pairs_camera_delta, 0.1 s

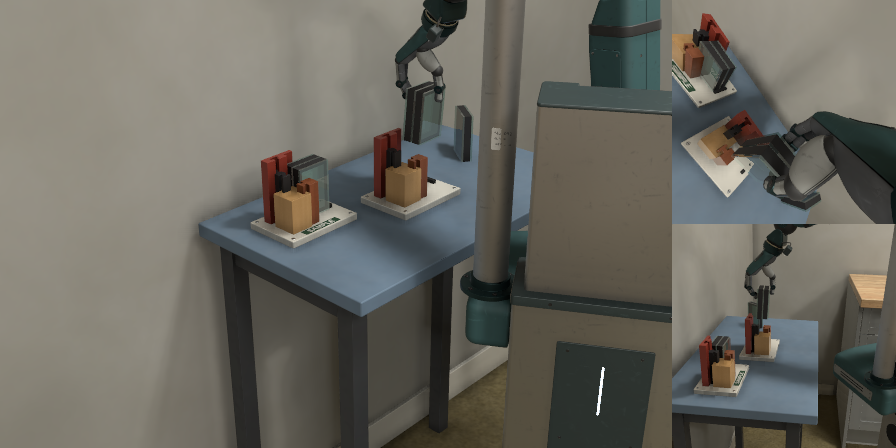R 165 -237 1788, 27 86 43, -76 -8 65, 38, tips 15 19 124, 23 72 126, 7 71 125. Base. Camera 781, -2 -90 -44

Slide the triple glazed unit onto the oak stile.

position x=+2 y=+3 z=+7 rotation rx=-0.1 ry=+3.3 rz=+4.1 grip=-15 thumb thumb_x=+1 thumb_y=+21 thumb_z=-5 index index_x=-1 index_y=-12 index_z=-3 middle middle_x=-1 middle_y=-12 middle_z=-4 | base forward=+0 left=+0 turn_left=+0.0
